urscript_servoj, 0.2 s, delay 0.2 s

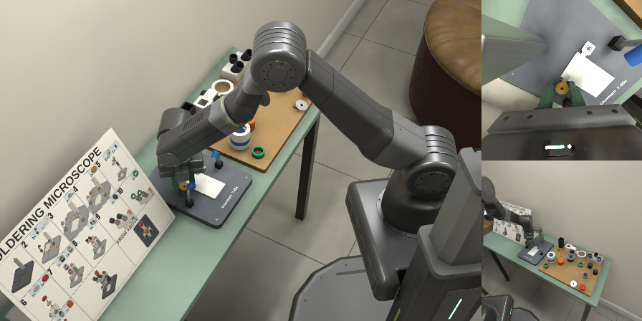R joints -78 58 75 0 47 77, 245 541 26, 0 -1 -100, 2 -100 1, 30. Torso joints 417. Base. Camera -687 505 1236, 63 -8 -77, -13 -99 -1
servoj([-1.3557, 1.0103, 1.3097, -0.0046, 0.8241, 1.3425])
rq_move(186)
set_torso([0.417])
set_base([0.000, 0.000, 0.0000])

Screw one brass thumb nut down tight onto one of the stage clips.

servoj([-1.3571, 1.0073, 1.3143, -0.0079, 0.8184, 0.3904])
set_base([0.000, 0.000, -0.0001])
